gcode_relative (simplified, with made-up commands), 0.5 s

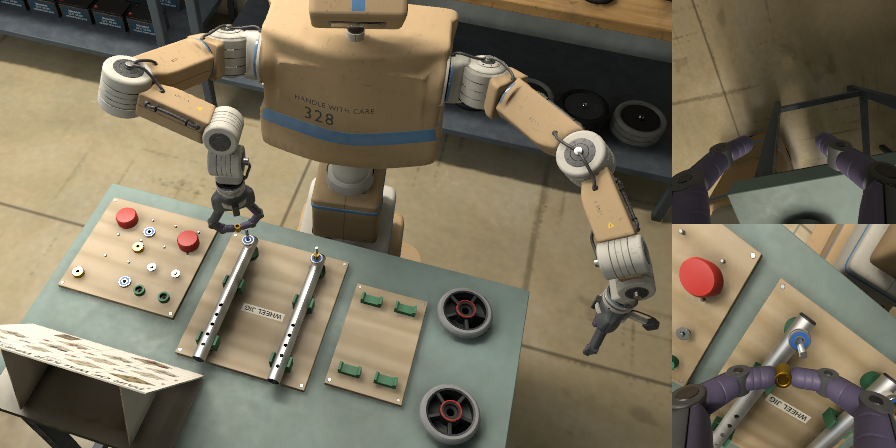R 314 -212 119, 1 -1 -100, -42 91 -1, 8, tips 0 -13 129, 0 12 130. L 430 582 79, 0 0 -100, 95 -31 0, 56, tips 0 37 146, 0 -36 147. Base. Camera 1148 134 1344, -58 -9 -81, -16 99 1

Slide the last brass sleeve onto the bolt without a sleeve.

T1 G91 G1 X-2.8 Y12.4 Z-0.7 A0.0 B0.0 C0.0 S0.0
T2 G91 G1 X0.1 Y-0.4 Z0.4 A0.0 B0.0 C0.0 S56.6
